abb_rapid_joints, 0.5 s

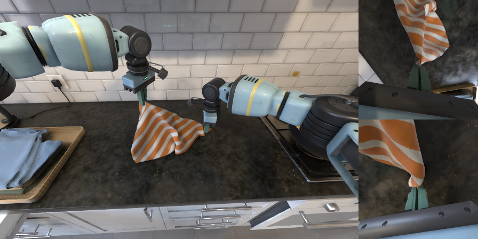R joints 105 21 -98 71 93 -81 -33, 573 -126 963, 0 1 -100, 99 -12 0, 3. L joints 129 19 -112 71 110 -86 -71, 575 142 1118, 5 8 -100, -88 47 0, 2. Torso joints 482. Base. Head 0 42. Camera 143 0 1410, 74 0 -67, 0 -100 0
T_ROB_R: MoveAbsJ [105.2,20.7,-98.2,70.7,92.7,-81.4,-33.3], vmax, fine, tool0;
T_ROB_R: g_MoveTo 2.6;
T_ROB_L: MoveAbsJ [129.1,18.5,-111.8,71.0,110.0,-86.4,-70.7], vmax, fine, tool0;
T_ROB_L: g_MoveTo 2.4;
Set_torso [481.5];
Set_base [0.0,0.0,0.0];
Set_head [0.0,41.9];

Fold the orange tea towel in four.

T_ROB_R: MoveAbsJ [103.2,20.7,-98.6,67.2,91.7,-80.2,-28.2], vmax, fine, tool0;
T_ROB_R: g_MoveTo 0.0;
T_ROB_L: MoveAbsJ [123.6,14.9,-111.3,63.3,108.4,-84.6,-75.5], vmax, fine, tool0;
T_ROB_L: g_MoveTo 1.6;
